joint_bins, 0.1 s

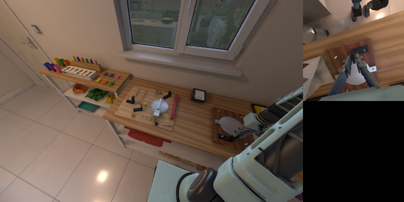R joints 31 33 -5 109 6 38 -38, 419 -262 120, 1 1 -100, 3 100 1, 17. Torso joints 396. Base. Camera -6 161 730, 62 22 -75, 33 -94 0

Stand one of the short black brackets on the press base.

125 120 128 131 126 133 129 31 128 128 128 128
